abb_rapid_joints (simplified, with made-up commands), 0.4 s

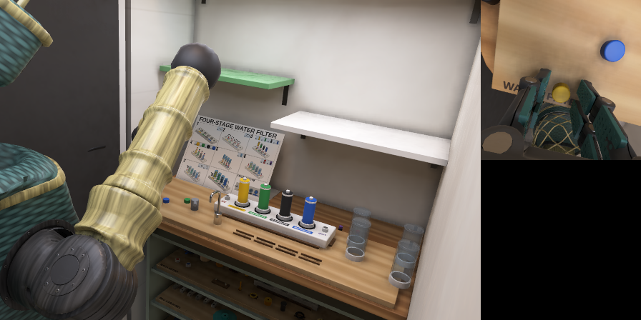R joints 129 -5 41 92 -38 -51 63, 715 160 862, 0 -1 -100, -8 -100 1, 38. Torso joints 523. Base. Camera -314 -626 1479, 87 36 -33, 41 -91 9
MoveAbsJ [129.3,-4.6,41.2,91.7,-38.2,-50.9,62.9], v10, fine, tool0;
g_MoveTo 38.5;
Set_torso [522.5];
Set_base [0.0,0.0,0.0];

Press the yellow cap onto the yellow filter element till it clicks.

MoveAbsJ [129.2,-4.7,41.1,91.8,-38.3,-50.6,62.8], v10, fine, tool0;
